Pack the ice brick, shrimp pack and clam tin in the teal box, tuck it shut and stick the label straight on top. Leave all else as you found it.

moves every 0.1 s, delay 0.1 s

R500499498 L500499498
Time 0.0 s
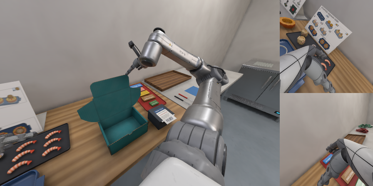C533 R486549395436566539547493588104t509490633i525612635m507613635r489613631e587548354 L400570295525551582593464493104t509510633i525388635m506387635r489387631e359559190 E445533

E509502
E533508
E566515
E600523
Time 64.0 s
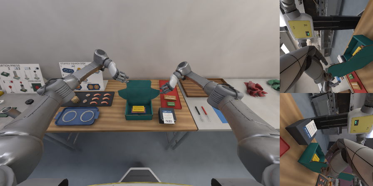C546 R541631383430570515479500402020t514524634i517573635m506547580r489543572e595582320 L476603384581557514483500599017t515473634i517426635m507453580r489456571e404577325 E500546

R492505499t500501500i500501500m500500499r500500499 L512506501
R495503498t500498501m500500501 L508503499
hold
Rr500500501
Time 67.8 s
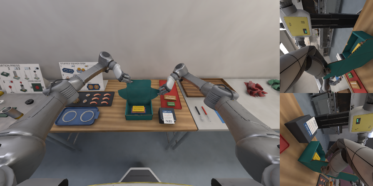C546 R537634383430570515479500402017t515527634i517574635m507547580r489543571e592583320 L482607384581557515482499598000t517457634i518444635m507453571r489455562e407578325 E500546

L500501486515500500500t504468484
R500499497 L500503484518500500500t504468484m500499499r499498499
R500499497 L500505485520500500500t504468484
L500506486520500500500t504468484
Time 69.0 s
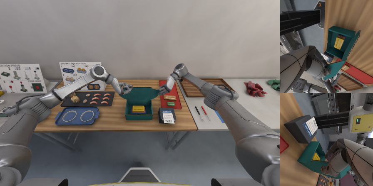C546 R537634383430570515479500402017t515527634i517574635m507547580r489543571e592584321 L483612372581530551482430569000t517458634i518445635m507452568r488453560e379587305 E500546

L500515493519500500500t504467484
L500515493519500500500t504467484
L500515494519500500500t504467484
L500516496520499500500t504467484
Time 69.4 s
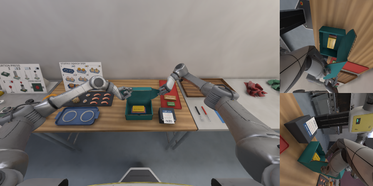C546 R537634383430570515479500402017t515527634i517574635m507547580r489543571e592583320 L483617369581515557483413547000t517458634i518445635m507452568r488453560e374592298 E500546

L500516498520499501500t504467484
L500516498519500501500t504467484
L500514498516500500500t504467484
L500511498512500500500t504467484
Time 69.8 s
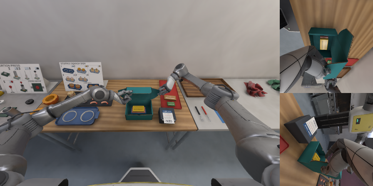C546 R537634383430570515479500402017t515527634i517574635m507547580r489543571e592583320 L483622369581498559483404520000t517458634i518445635m507452568r488453560e372598291 E500546

L500507499507499500500t504467484
Lt504467483
Lt504467483
Lt504467483
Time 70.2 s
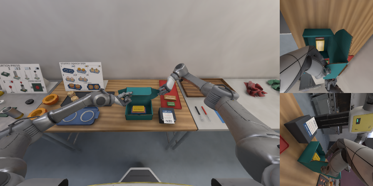C546 R537634383430570515479500402017t515527634i517574635m507547580r489543571e592583320 L483625368581490559482402508000t517458634i518445635m507452568r488453560e372601287 E500546

R500499498 Lt504467484
Lt502483493i503515493
Lt500499500i500501500
L499501499500500500500t500501500i499500500
Li497499500
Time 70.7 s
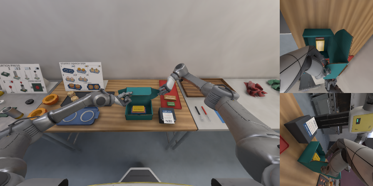C546 R537634383430570515479500402017t515527634i517574635m507547580r489543571e592583320 L482625368580491559482402508000t517460634i520444636m507452568r488453560e372601287 E500546

Lt500499499
L501500499t500499499i499498500
Lt500501499i499494500m500500501
Lt499505499i498490500m500501506r500502505
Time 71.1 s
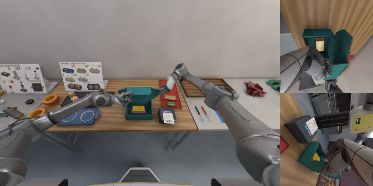C546 R537634383430570515479500402017t515527634i517574635m507547580r489543571e593583320 L482625368580490559482402508000t516464635i518443635m507452568r488453560e372602287 E500546

L500500499t499508499i498487500m500501504r500501505
Lt499510499i499487500m500503505r500501506
Lt499507499m500502505r501501505
Lr501501505
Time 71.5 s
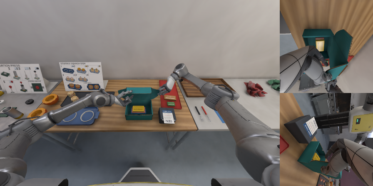C546 R537634383430570515479500402017t515527634i517574635m507547580r489543571e592583320 L482625368580491559482402508019t514477634i517428635m507454574r489455567e372602287 E500546

Lr500501504
Lt500497499m500499502r500501502
Lt501496500
Lt501494500m500499502
Lt501494500
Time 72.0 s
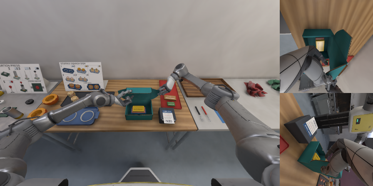C546 R537634383430570515479500402017t515527634i517574635m507547580r489543571e593583320 L482625368580491559482402508023t514479633i517426635m507454578r489456571e372602287 E500546

Lt501493500
Lt501493500
hold
Lt501494499
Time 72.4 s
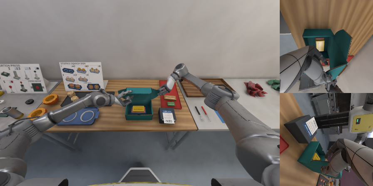C546 R537634383430570515479500402017t515527634i517574635m507547580r489543571e593584320 L482625368580490559482402508020t514476634i517426635m507454579r489457571e372602287 E500546

hold
hold
Lt501495500
L499499497499500500500
